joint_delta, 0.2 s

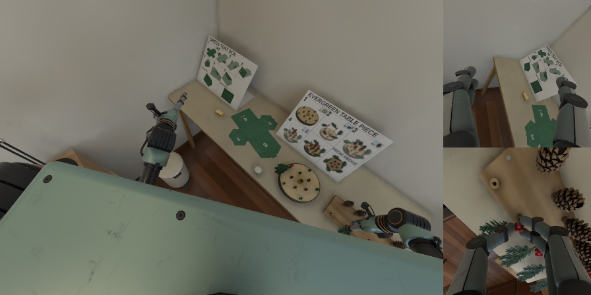R joints -21 49 77 54 -63 52, 273 -549 68, -3 2 -100, 45 -89 -3, 6, tips 0 -11 145, 12 13 146, -12 11 146. L joints -17 5 126 -26 -47 153, 514 329 350, 86 34 -38, 49 -73 47, 126, tips 0 75 145, 12 -74 147, -12 -74 147. Torso joints 932. Base. Camera 113 13 873, 45 11 -89, 24 -97 0

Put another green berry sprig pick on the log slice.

R484519522513500517494t500507497i500494498m500495498 B500500500
